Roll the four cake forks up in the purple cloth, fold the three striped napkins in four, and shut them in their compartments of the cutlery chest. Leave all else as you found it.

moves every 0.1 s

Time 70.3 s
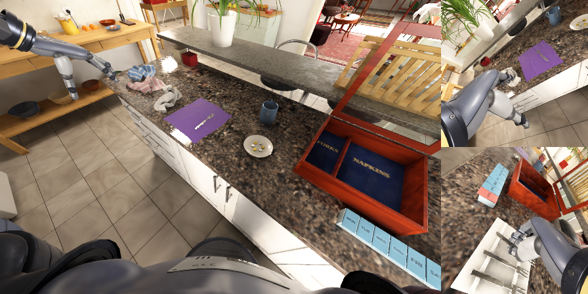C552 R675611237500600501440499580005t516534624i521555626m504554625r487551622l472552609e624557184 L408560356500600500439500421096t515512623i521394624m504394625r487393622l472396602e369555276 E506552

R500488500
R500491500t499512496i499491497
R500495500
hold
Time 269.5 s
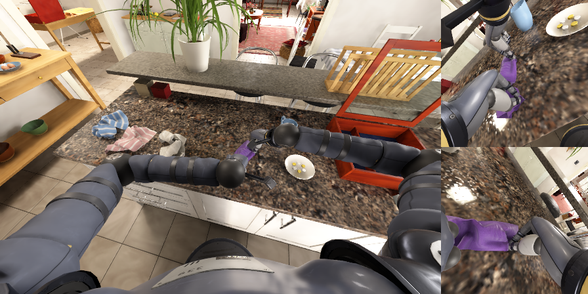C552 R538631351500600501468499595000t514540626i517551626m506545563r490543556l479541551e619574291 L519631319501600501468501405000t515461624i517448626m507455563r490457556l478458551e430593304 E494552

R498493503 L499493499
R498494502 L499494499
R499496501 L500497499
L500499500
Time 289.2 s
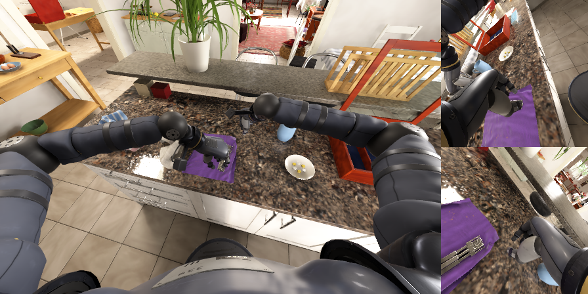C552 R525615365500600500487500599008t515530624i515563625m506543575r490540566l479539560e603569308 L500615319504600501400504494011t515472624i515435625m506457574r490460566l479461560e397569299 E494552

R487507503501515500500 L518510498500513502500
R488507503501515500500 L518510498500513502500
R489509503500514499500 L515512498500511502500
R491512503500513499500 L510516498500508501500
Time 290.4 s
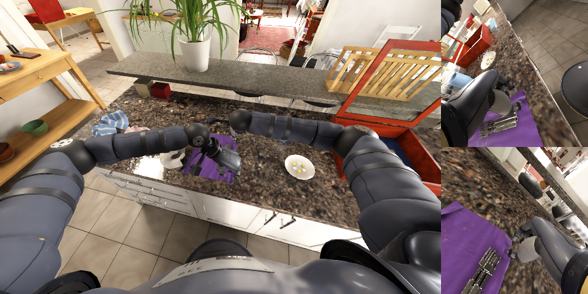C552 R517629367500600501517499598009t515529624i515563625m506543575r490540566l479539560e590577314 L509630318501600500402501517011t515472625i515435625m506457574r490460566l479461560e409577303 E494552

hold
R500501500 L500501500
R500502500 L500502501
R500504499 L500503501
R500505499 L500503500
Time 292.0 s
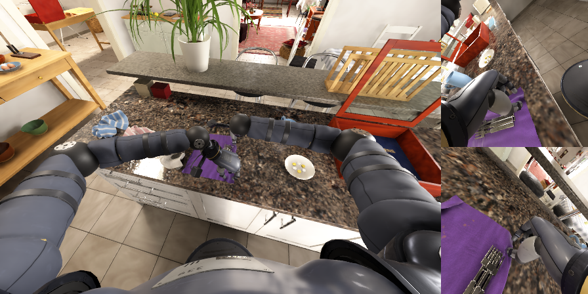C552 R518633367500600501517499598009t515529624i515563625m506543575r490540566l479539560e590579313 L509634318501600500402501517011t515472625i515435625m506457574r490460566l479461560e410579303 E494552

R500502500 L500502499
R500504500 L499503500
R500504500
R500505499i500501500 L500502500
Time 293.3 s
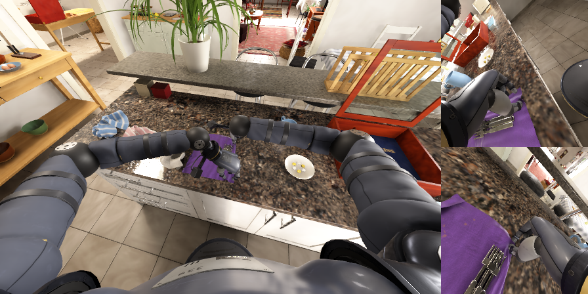C551 R517635367500600501517499598000t515538622i517555623m506543571r490540562l479539556e589580314 L509634318501600500401501517011t515472624i515435625m506457574r490460566l479461560e410580303 E494552

Rt500502500i500498500m500500497r500500497 Li500504500
R501506500t501503499m500500497r500500497l500500498 L500505500t500494500i500504500
Rt501504499i501497499m500500497l500500498 Lt500493499i500505500
R501506500i501496499m500500497r500501498 Lt500493499i500504500
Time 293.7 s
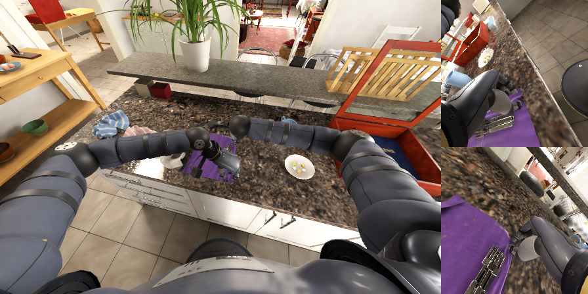C551 R518635367500600501517499598000t515538622i517554623m507544567r491540559l479539553e590580314 L509634319501600500401501517007t515470625i515439625m506457574r490460566l479461560e410580304 E494552

Rm500500497r500501498l500501498 L501504501t501492499i501505500
Rm500500497 Li501505500
R501507500m500501498r499501499 Lt500494500i500505500
Rt501505499r499501499l500501499 L500505500t500495500i500505500
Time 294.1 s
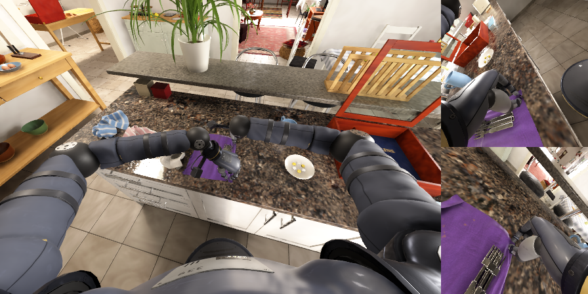C551 R517635367500600501517499598000t515538622i517554624m507544564r490541557l479540552e589580314 L509634318501600500402501517000t515464625i516445626m506457574r490460566l479461560e410580303 E494552

Rm500501499 Lt500495500i501505500
Rr500502499 Lt500494500i501506499
Rl500501500 Lt500493499i501506498
Lt501492499
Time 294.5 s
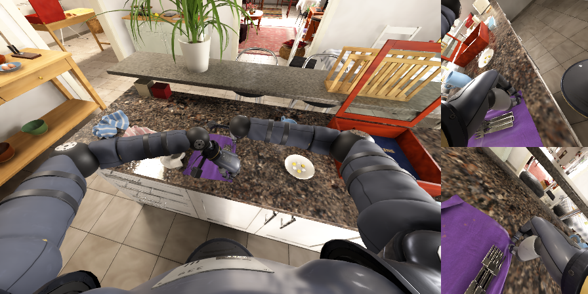C551 R517635367500600502517499598000t515538622i517554624m507545563r490542556l478541551e590580314 L509634319501600500401501517000t514462626i517448626m506457574r490460566l479461560e410580304 E494552

R501506501 L500505501t501494498i501505499
Lt501489496i501509497m500500498r500500499l500500499
R501507500i500496499 Lt501486495i502513496m500500497r500500497l501500497
R501507500 Lm500500497
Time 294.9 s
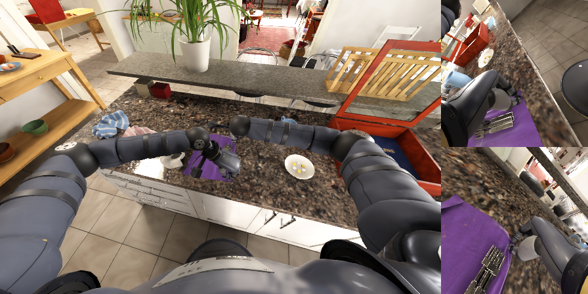C551 R517634367500600501517499598000t515538623i517554624m507545563r490543556l478542551e589580314 L509634318501600500401501517000t514463625i517449625m506457572r490460565l479461559e410580304 E494552

Lm500500497r500500497
Rt501505499 Lm500500497r500500497l501500497
Lm500500497
Lm500500497r500500497
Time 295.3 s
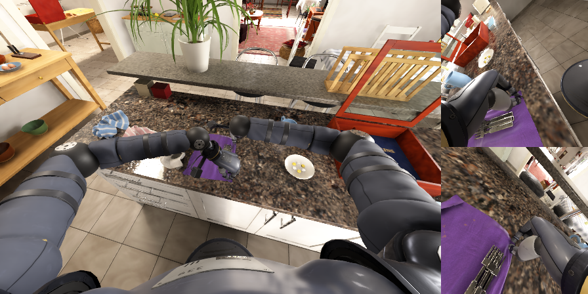C551 R517634367500600501517499598000t515538623i516554624m507545563r490543556l478542551e590580314 L509634318501600500401501517000t514462625i517448626m506457568r491460561l480461555e410580304 E494552

Rt501506499i501495499 Lm500500497r500500497l500500498
Ri501495498 Lm500500497l500500498
L500506501m500500497r499499498
R501507500t501507498i501494498 Lr499499498l500499499
L500505501m500499498l500499499
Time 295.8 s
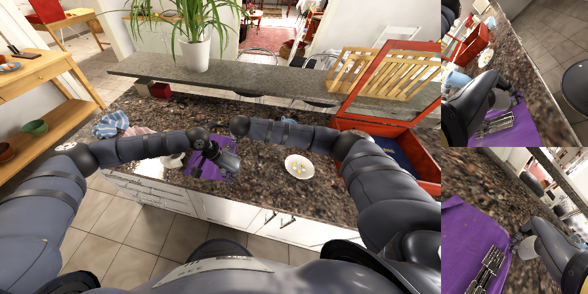C551 R517634367500600501517499598000t515539623i517555624m507545563r490543556l478542551e590580314 L509634319501600500401501517000t514462625i517448626m506457564r490459558l479460552e410580304 E494552

Lr500499499
Lm500499499l500499499
Lr500499499
Lr500499499l500499499
Lr500499499
Lr500498499
Ll500499500
Rt501509497i501491497m500500501 Lt502482494i503515494r499499500
Rt502518493i503483492r500500501 Lt503474489i504523489m500500501r500500501l500500501
Rt503524490i504477489 Lt504468485i505529484
Rt503524489i504477488r499500500 Lt503468485i503530484
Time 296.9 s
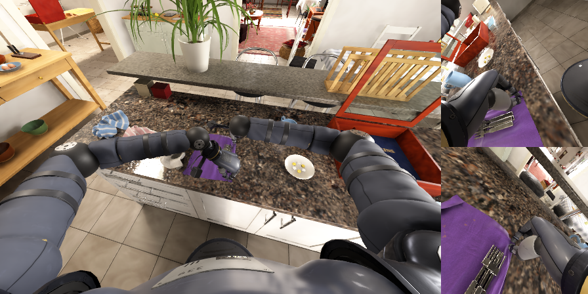C551 R517634367500600501517499598000t515539623i517554624m507545563r490543557l478542551e590580314 L509634319501600500401501517000t515462625i518449626m506455564r490457557l478458552e410580303 E494552

Lm500500499r500500499l501500500
R501506501t503524489i504476488m500500499 L501504501t504468485
R501505501 L500503501
R501503501 L499502501l500500499
R501502501t503525489r500501499 L498500501
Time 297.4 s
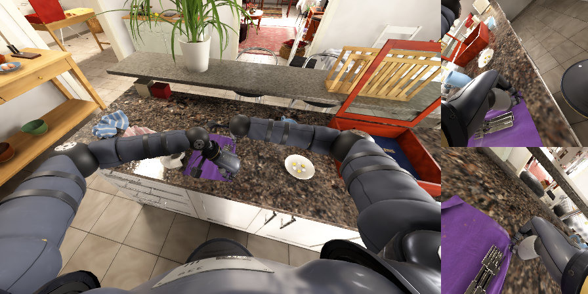C552 R517634367500600501517499599000t515539623i517554624m507545563r489543556l478542551e589580313 L509634318501600500402501517000t514462625i517449626m506455563r490457556l478458551e409580303 E494552

R500500501 L497498501
R499498501 L497496500
R499496501 L497495500
R500494502 L497494500
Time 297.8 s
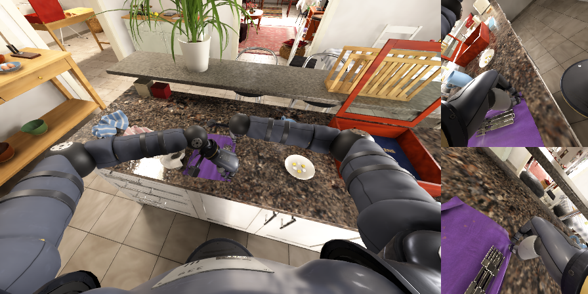C552 R517633367500600501517499598000t515539623i517554624m507545563r489543556l478542551e589580313 L507632318501600500402501517000t514462625i517449626m506455563r490457556l478458551e408579302 E494552

R500494502i505476488 L497494500
R500494501 L497494499
R499494501 L497495499
R499495501t504526488 L497495499
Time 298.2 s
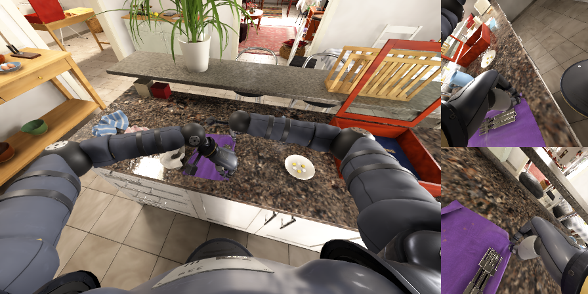C552 R517630368500600501517499598000t515539624i517553624m507545562r489543556l478542551e589579314 L506630318501600500401501517000t514462625i517449626m506455563r490457556l478458551e407578302 E494552

R499497501
Ri505476487
hold
hold
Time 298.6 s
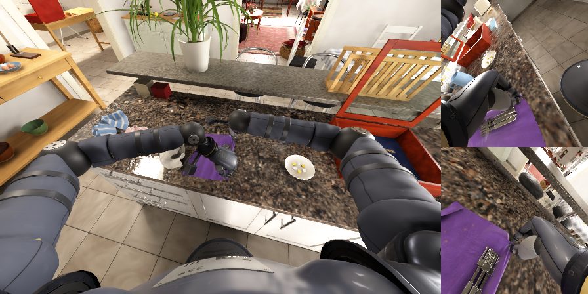C552 R517630368500600501517499598000t515539624i517553624m507545562r489543556l478542551e589579314 L506629318501600500401501517000t514462625i517449626m506455563r490457556l478458551e406577302 E494552

R500499500 L499500500
R499498500 L498499500
R497497501 L496498501
R496496501501500499500 L495497501
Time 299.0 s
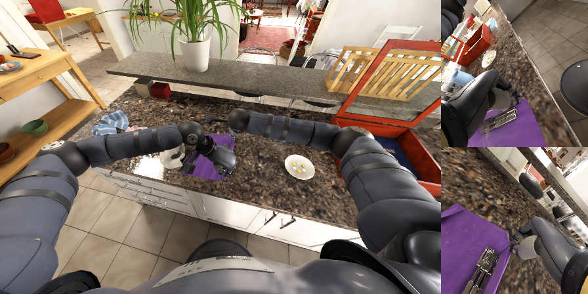C552 R516629368500600501517499598000t515539624i517553624m507545562r489543556l478542551e588578314 L504629319501600500402501517000t514461625i517449626m506455563r490457556l478458551e406577302 E494552

R497495501 L494496501
R497495501 L494496501
R496496501 L495497501
R495496501 L495497501
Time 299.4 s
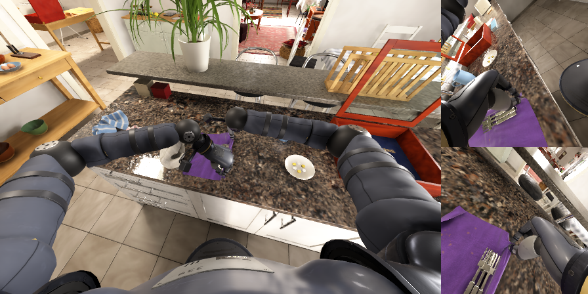C552 R514627368501600501517498598000t515539624i517553624m507545562r489543556l478542551e587578315 L502627319501600500402501517000t514461625i517449626m506455563r490457556l478458551e404576301 E494552

R495497501 L495497502499500501500
R495498502 L494498502
R495499502 L494499501500500500500
R494498502 L494499501
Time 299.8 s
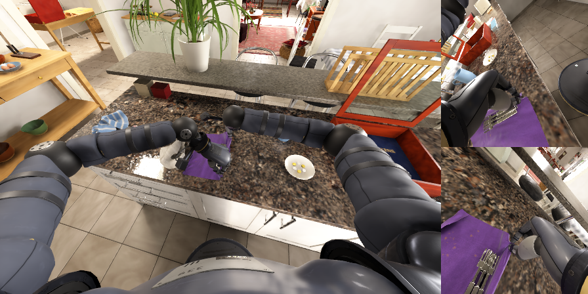C552 R512626369501600501517499598000t515539624i517553624m507545562r489543556l478542551e584578316 L500626320501600500401501517000t514461625i517449626m506455563r490457556l478458551e402576300 E494552

R494498501 L494499501
R494499501 L493498501
R495500502 L494499501
R495500502 L494499502
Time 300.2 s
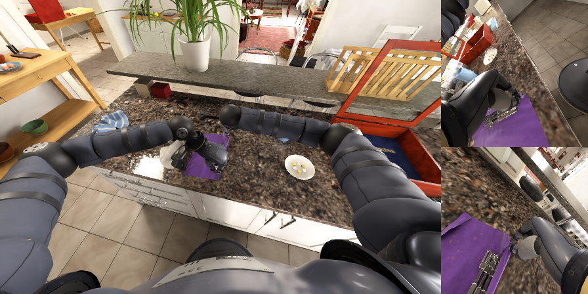C552 R509626370501600501517498598000t515539624i517553624m507545562r489543556l478542551e582578317 L497626321501600500402501517000t514461625i517449626m506455563r490457556l478458551e400575299 E494552

R494500502 L494500502
R494500501 L493501501
R494501501 L493501501
R495501502 L494501501
